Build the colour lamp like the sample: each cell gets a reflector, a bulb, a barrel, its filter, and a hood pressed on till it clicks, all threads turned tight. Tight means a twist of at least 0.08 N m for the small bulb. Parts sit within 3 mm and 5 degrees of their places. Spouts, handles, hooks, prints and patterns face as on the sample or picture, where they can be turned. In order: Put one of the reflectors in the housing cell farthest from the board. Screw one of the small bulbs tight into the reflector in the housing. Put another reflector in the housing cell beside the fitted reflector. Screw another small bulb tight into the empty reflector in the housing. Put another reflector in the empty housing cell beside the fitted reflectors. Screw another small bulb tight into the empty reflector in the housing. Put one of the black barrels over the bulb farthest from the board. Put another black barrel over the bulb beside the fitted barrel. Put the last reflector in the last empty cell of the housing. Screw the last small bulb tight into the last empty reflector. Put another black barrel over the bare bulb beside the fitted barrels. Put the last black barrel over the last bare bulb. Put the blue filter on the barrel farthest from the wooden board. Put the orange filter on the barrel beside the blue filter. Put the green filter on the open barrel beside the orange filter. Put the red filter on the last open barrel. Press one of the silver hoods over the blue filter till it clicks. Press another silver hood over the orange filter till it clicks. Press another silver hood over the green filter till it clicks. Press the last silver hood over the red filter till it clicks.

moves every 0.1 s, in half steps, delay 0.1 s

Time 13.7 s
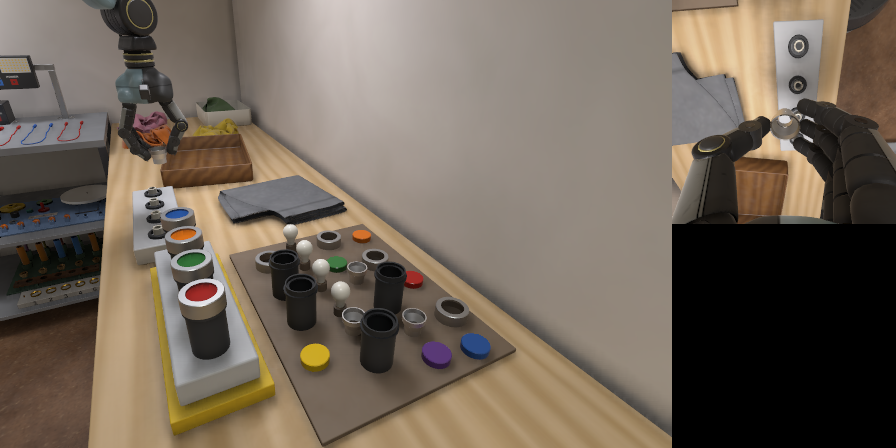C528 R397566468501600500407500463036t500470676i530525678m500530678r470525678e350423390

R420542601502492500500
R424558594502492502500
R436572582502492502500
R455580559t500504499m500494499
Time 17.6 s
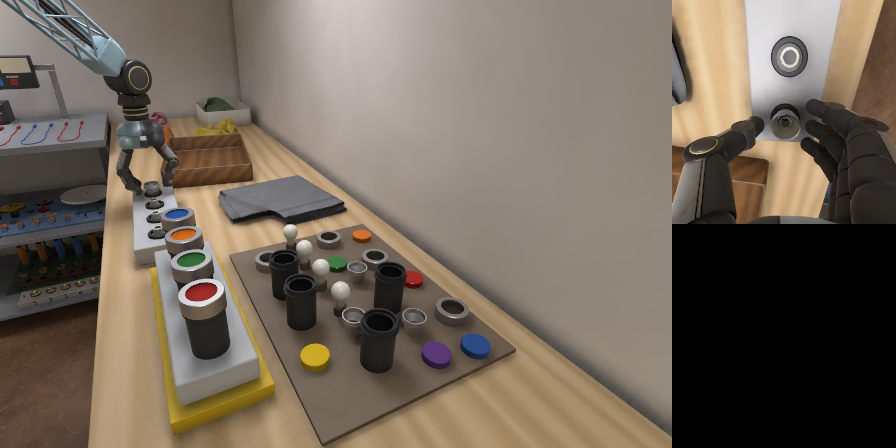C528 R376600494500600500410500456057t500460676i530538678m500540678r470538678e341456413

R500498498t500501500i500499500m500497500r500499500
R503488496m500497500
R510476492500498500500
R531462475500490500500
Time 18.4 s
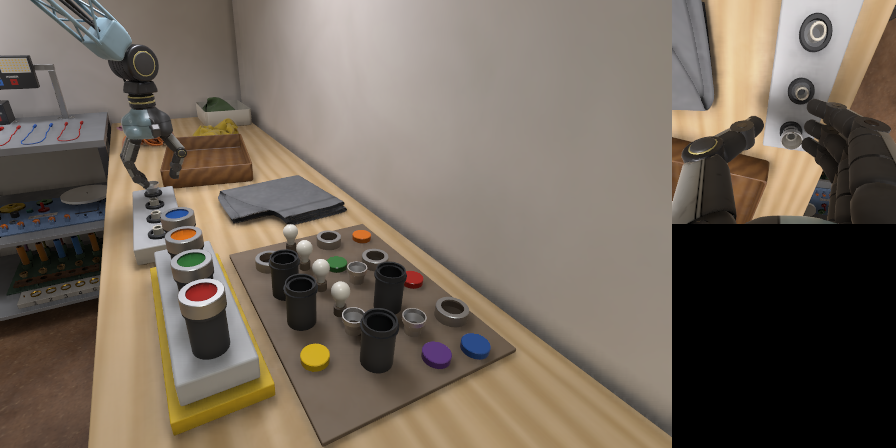C528 R389590483500600501418500443055t500460676i530538678m500538678r470538678e346445408

R608484410498462500500e574446475
R608488410498462500500e582450474
R604490409498462500500e584456473
R604490411498460498500
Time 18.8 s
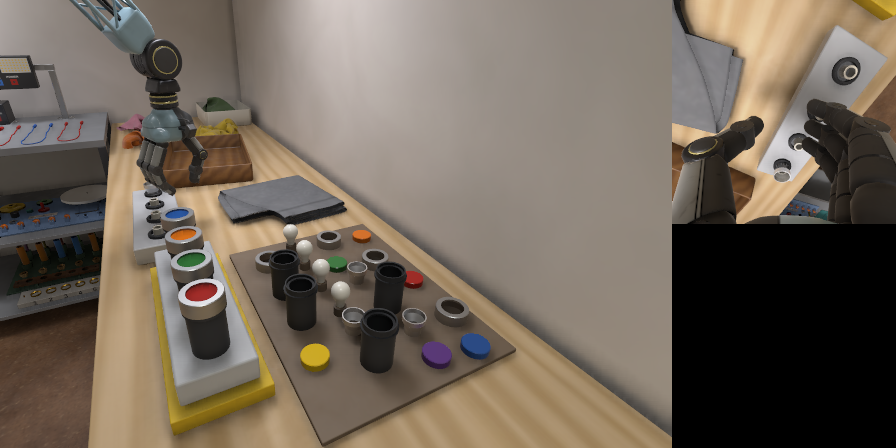C528 R410587465500600500437500423055t500460676i530538678m500538678r470538678e361434402

R608490412500462498500
R606492410500462500500
R606492410498462500500
R606490410498460500500e591474460
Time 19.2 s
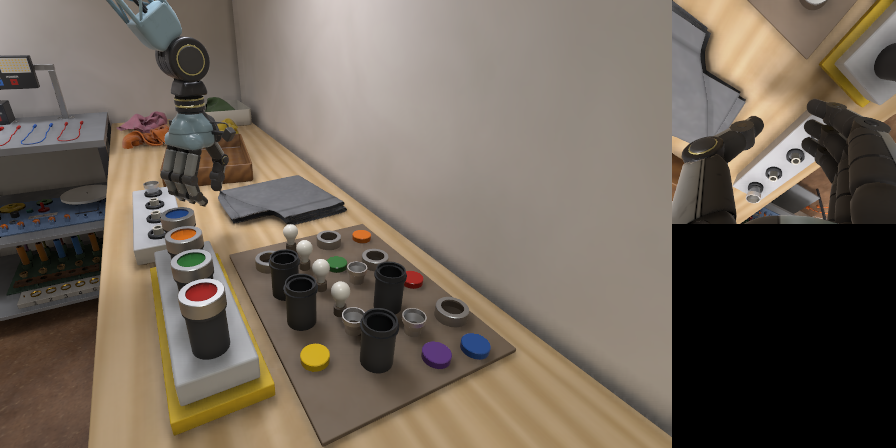C528 R432585446500600501461501408055t500460676i530538678m500538678r470538678e379426395

R606490412498462500500e592476456
R608490410500462500500
R606492410500462500500
R604494409498462500500
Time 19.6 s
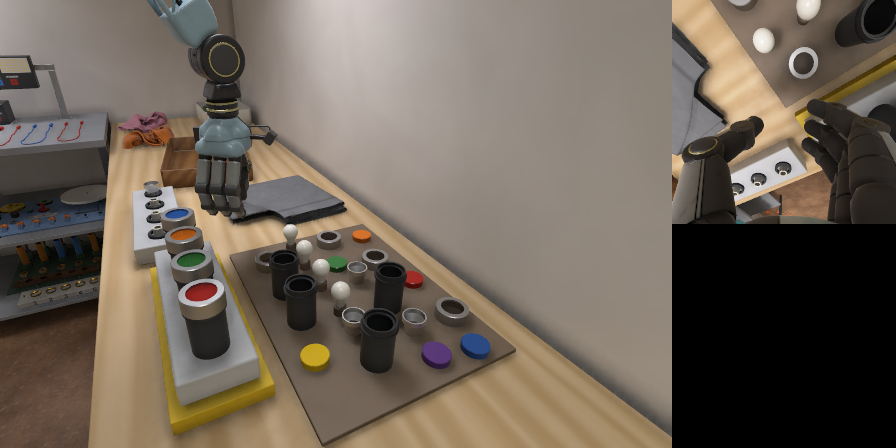C528 R454583428500600501488501401055t500460676i530538678m500538678r470538678e397421386

R604496411498462498500
R603498413500462498500e563500469
R601500413500462500500e552508481
R601504415498462500500e546516494
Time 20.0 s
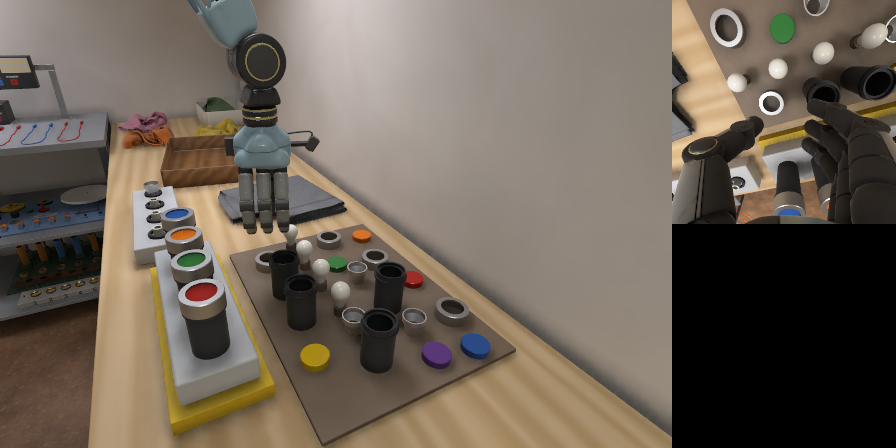C528 R475582409500600501515501401055t500460676i530538678m500538678r470538678e413419377

R601508415498464500500e542526504
R599518413500464500500e544536514
R599526415500464498500e549546519
R587540426498468498500e559546513
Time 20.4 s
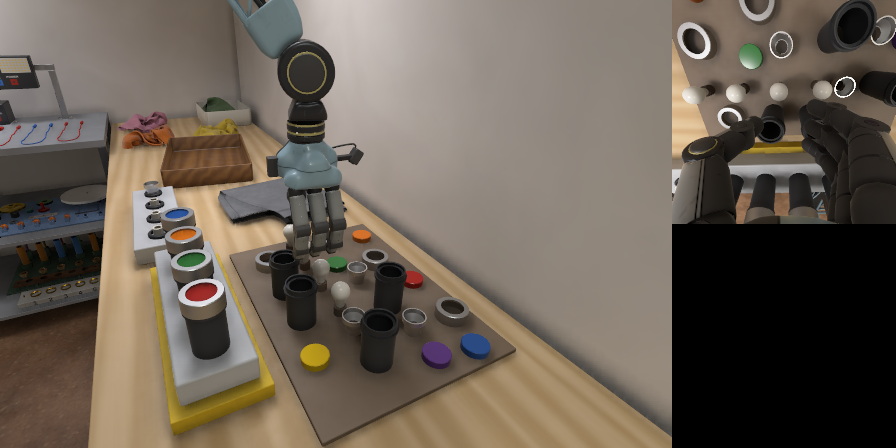C528 R495585391499600501540501409055t500460676i530538678m500538678r470538678e423424377

R567548443498474498500e565542498
R539548464500484500500e554532494
R519538483500492498500e535524498
R505520495
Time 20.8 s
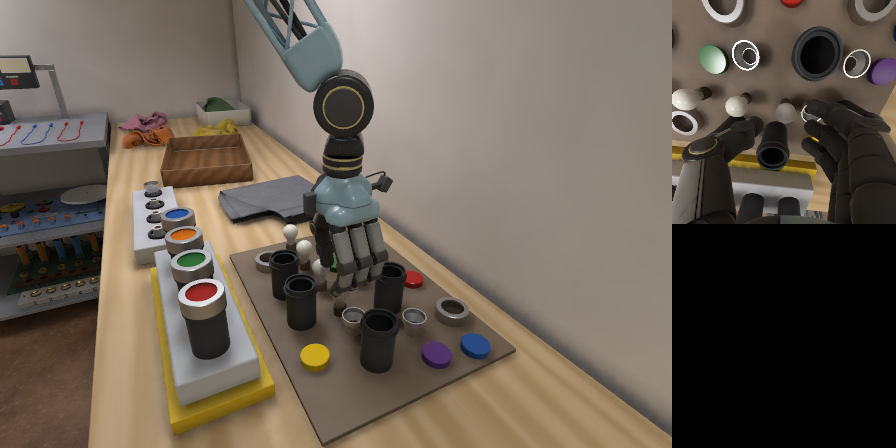C528 R508594381499600500554501416055t500460676i530538678m500538678r470538678e435433378

R498508500
hold
hold
hold
R498510500t500503500i500497500m500497500r500497500
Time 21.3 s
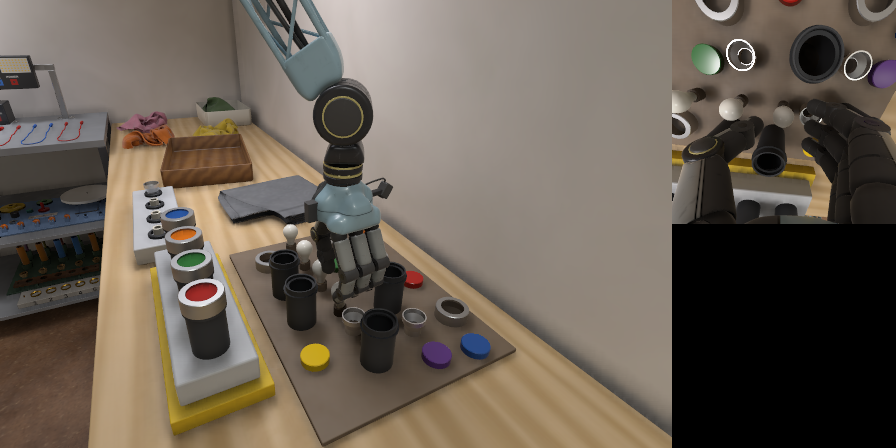C528 R508596381500600500555500416055t500460676i530538678m500538678r470538678e437435378

R498522500t500506500i500494500m500494500r500494500
R498530500t500509500i500491500m500491500r500491500
R500530500t500511500i500489500m500489500r500489500
R500524500t500503500i500499500m500499500r500499500
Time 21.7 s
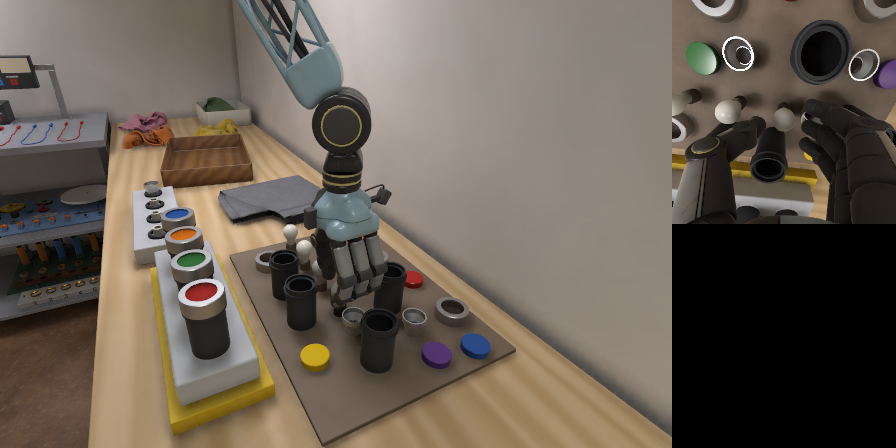C528 R508600381500600500555500416045t500465676i530533678m500533678r470533678e439437379

R500516500t500501500i500500501m500499500r500500501
Rt500502500i500498500m500498500r500498500
Ri500499500m500498500r500499500
Rt500505499i500497499m500497499r500497499
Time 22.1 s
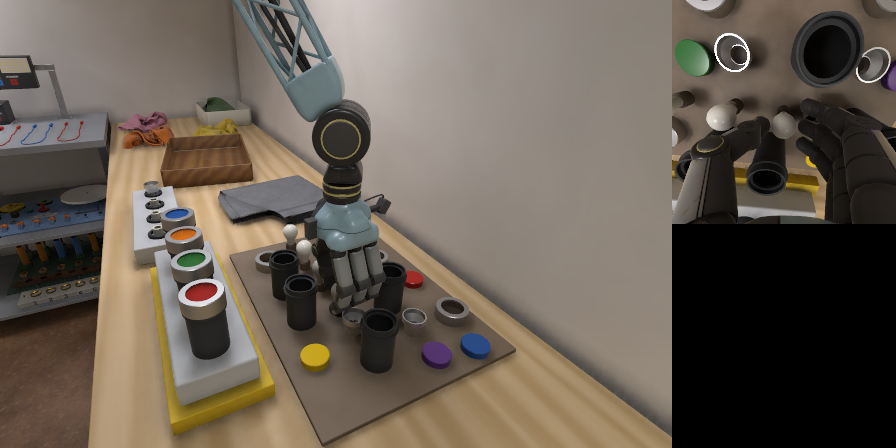C528 R508603381500600500555500416036t500469676i530529678m500529678r470529678e441439379

Rt500502500i500497500m500498500r500497500
Ri500499500m500499500r500499500
Rt500504499i500498500m500497500r500498500
Rt500507498i500497499m500495499r500497499
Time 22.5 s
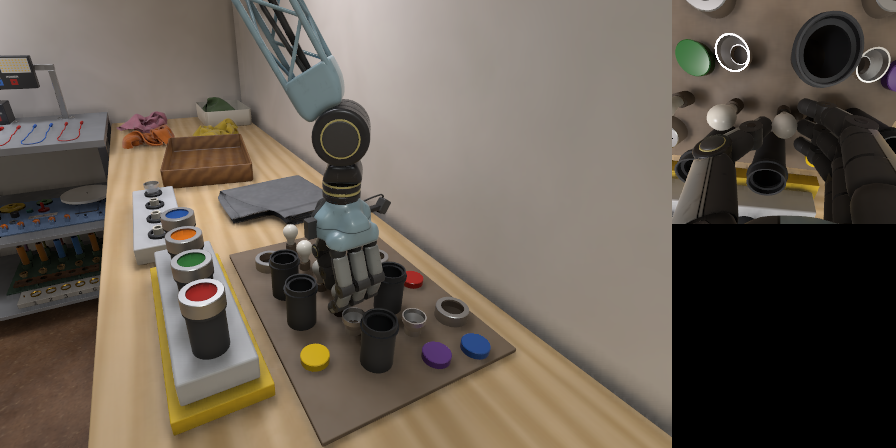C528 R508603381500600500555500416032t500472676i530526678m500528678r470526678e441439379

hold
R500498500t500507498i500497499m500494498r500497499
R500486502
R497470504t500505499m500493498
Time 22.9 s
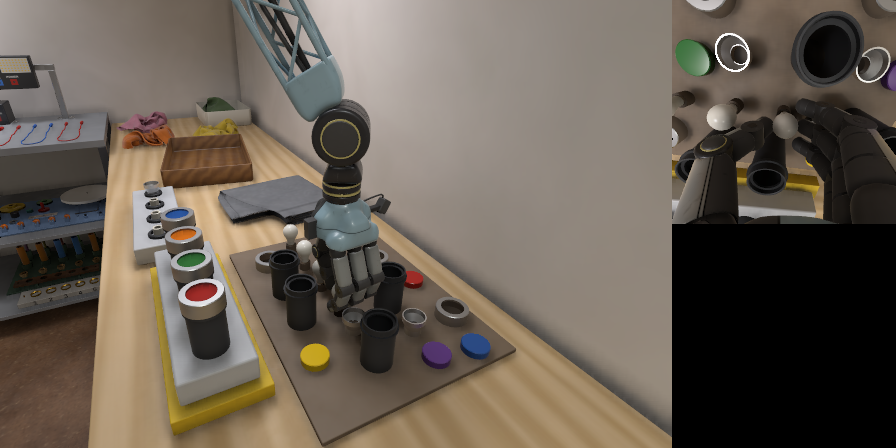C528 R508603381500600500555500416030t500474675i530523677m500528678r470523677e441439379

R491444506500498500500t500504499m500494499
R483422513500494500500t500503499
R466404528500486500500t500502500i500500501m500495499r500500501
R445400545500480502500i500501501r500501501
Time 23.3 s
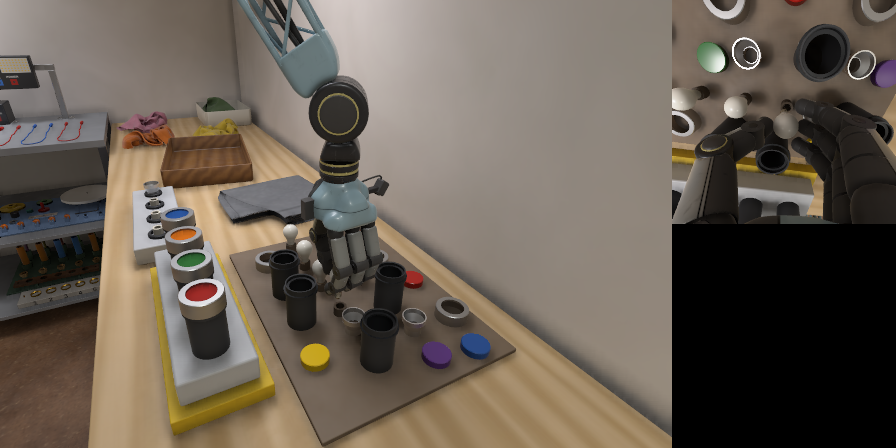C528 R506593382501600500556500417030t500474675i530523677m500528679r470523677e434432378

R426412562498472502500t500501500
R413430575498468502500t500501500i500501500m500496499r500501500
R403452584498464500500i500501500r500501500
R397466585500462500500t500501500
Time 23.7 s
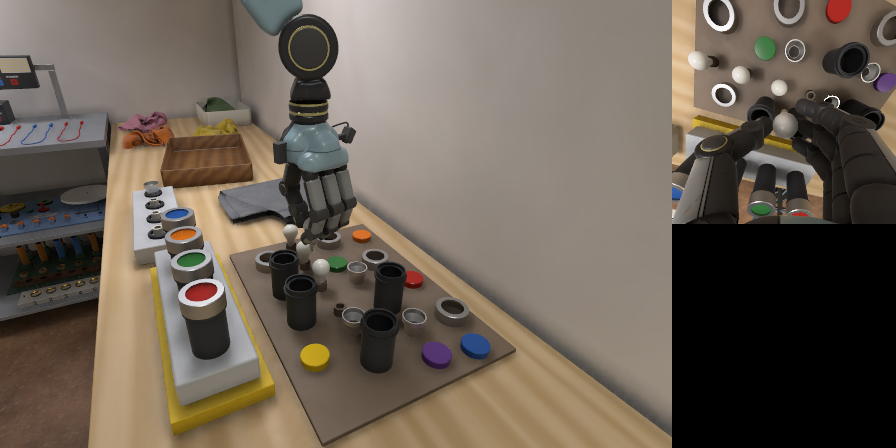C528 R492575394500600500570500429031t500473676i530523678m500528679r470523678e416420376

R397478587500460502500i500501500r500501500
R399488587500462502500t500500499
R399496587500462502500m500497499
R397502587500462500500
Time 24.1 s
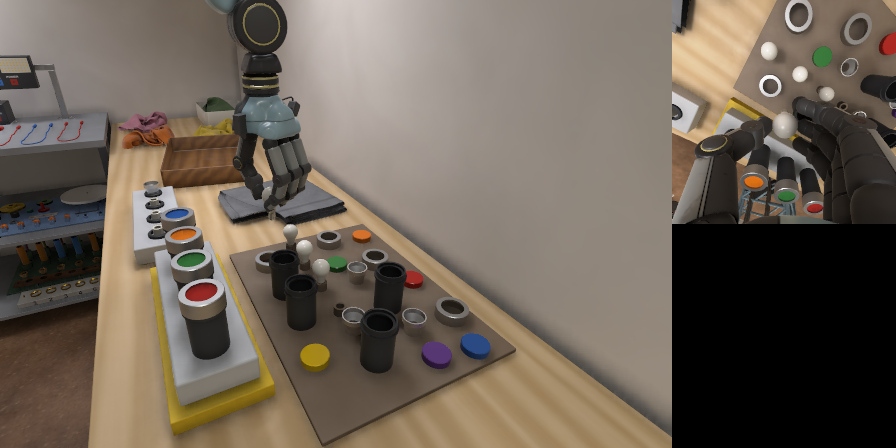C528 R472570412500600500587500451031t500473676i530524678m500528678r470524678e402415376

R397506587500462500500t500502499m500497499
R396510589500462502500t500506499i500498500m500495499r500498500
R399512587502462502500t500508498i500497499m500494499r500497499
R399512585502462500500e468510519
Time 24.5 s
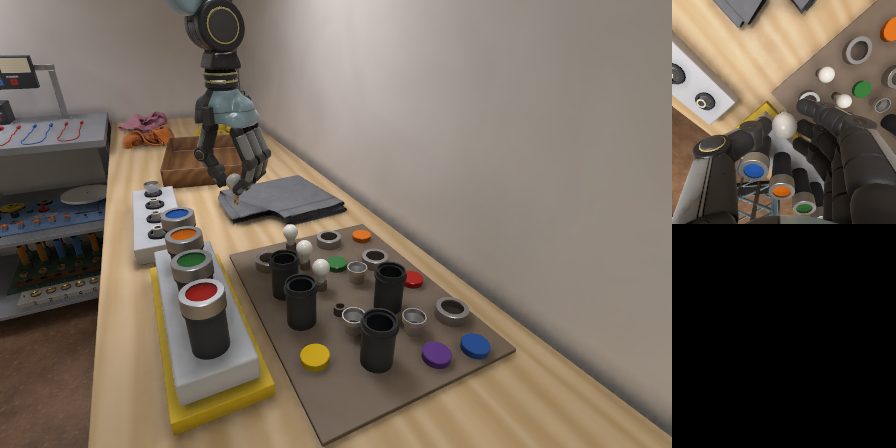C528 R450571430500600499597499476031t500472676i530524678m500527678r470524678e391415380

R397512585502462500500t500506499
R397512587500462500500t500503499m500494498
R397514587500462500500t500501500i500501501m500495499r500501501
R397514587500462500500
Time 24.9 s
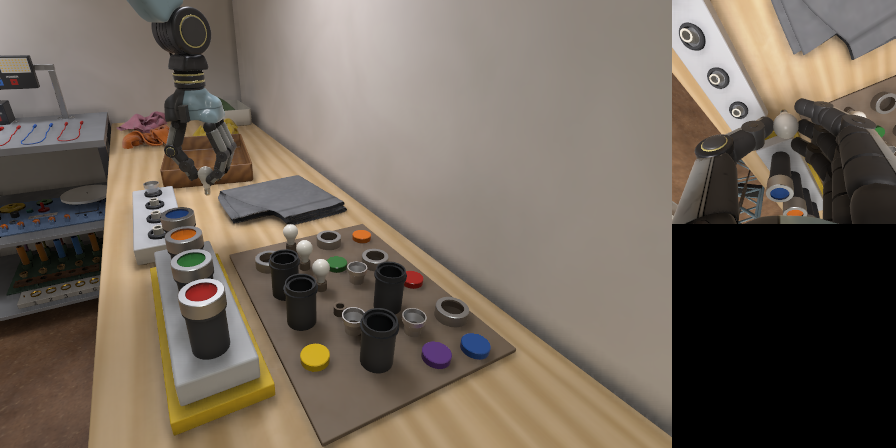C528 R429573447500600500600500503030t500474675i530522677m500528679r470522677e384418385

R399514587502462502500t500501500i500502501r500502501
R399514587502462502500t500501500m500496499
R399514585502462500500t500501500
R397514585502462500500t500501500e448538539
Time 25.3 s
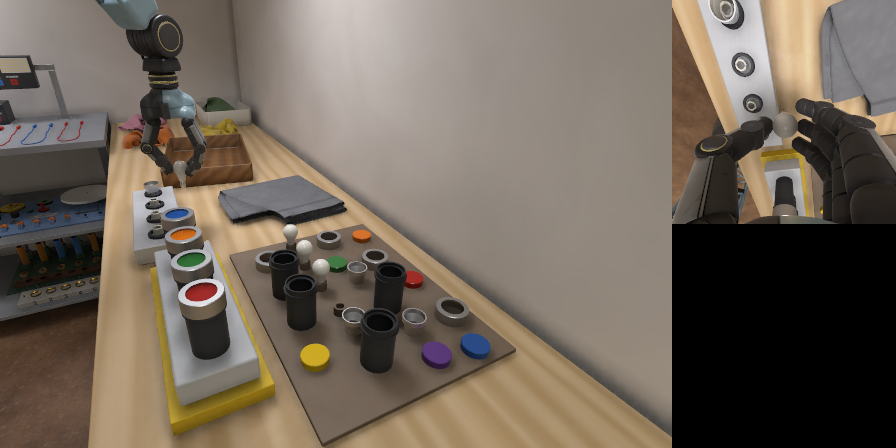C528 R408576465500600500595500530031t500473676i530524678m500528679r470524678e376423393

R397516585500462500500e436546541
R401520583500462500500i500501500r500501500e419554542
R411520575502466500500m500497499e410558538
R426516562502472500500e413554531
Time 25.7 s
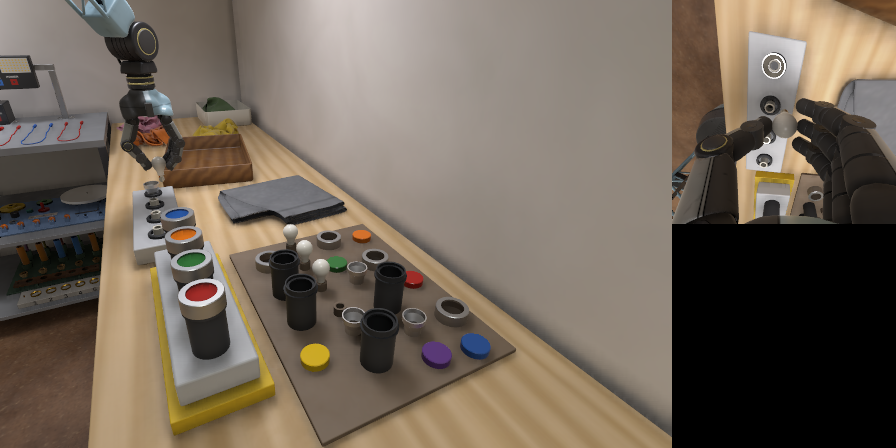C528 R388580483500600499583500555031t500473676i530524678m500527678r470524678e362433401

R448514541502482500500e435542521
R471512527502490500500e465528512
R490508512e489512506
R499502504502498500500e500502502
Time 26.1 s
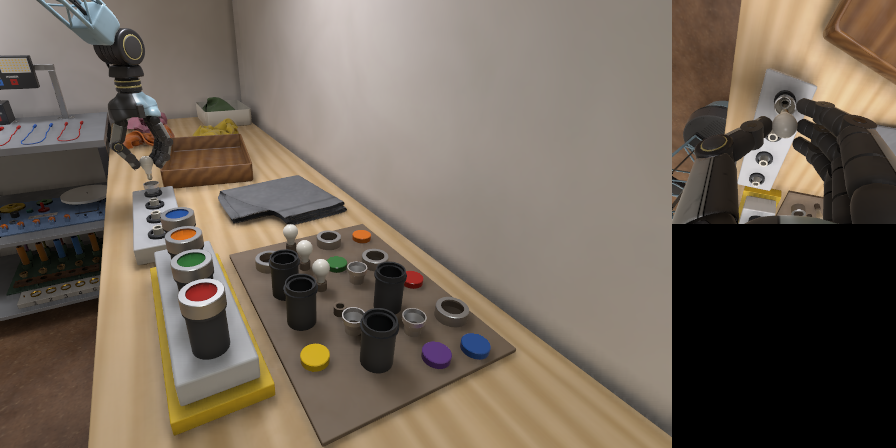C528 R376583493500600500574500567031t500473676i530525678m500527678r470525678e349442406

hold
hold
hold
hold
hold
